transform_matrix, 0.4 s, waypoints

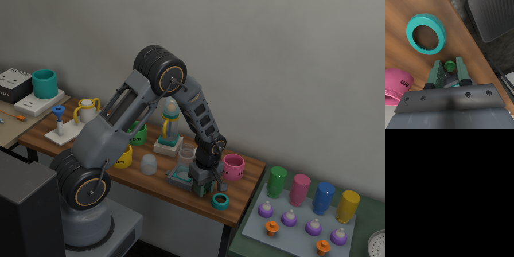R 431 -167 26, 0 0 -100, -90 44 0, 28. Base. Camera -538 -544 980, 75 34 -58, 47 -88 9
matrix: -0.437 -0.900 -0.001 0.431 -0.899 0.437 0.003 -0.167 -0.003 0.002 -1.000 0.026; gripper: 0.028
base: 0.000 0.000 0.000

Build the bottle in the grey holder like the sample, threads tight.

matrix: -0.437 -0.899 0.000 0.431 -0.899 0.437 0.003 -0.167 -0.003 0.002 -1.000 0.026; gripper: 0.010
